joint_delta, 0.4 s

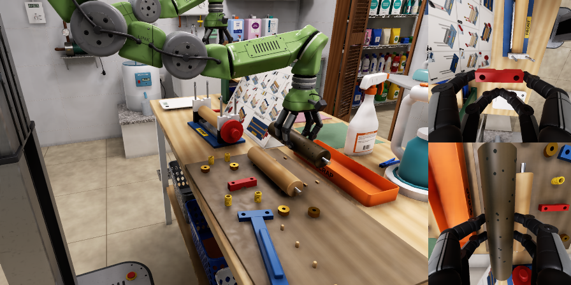R joints 9 30 29 40 43 -122 -144, 630 -279 120, -1 0 -100, -100 4 1, 42, tips 18 -28 146, 18 30 146, -18 30 146, -18 -28 146. L joints 10 32 61 21 119 149 111, 627 288 303, 0 0 -100, -100 -3 0, 74, tips 18 44 146, 18 -46 147, -18 -5 147, -18 5 147. Torso joints 841. Base. Camera 140 -877 443, 34 85 -40, 92 -38 -1

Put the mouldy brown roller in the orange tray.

R519524461491472547456485t500538481i500447468m500446468r500551470 L501498502499499501499485t500480497i500530495m500528483r500472484 B500500500
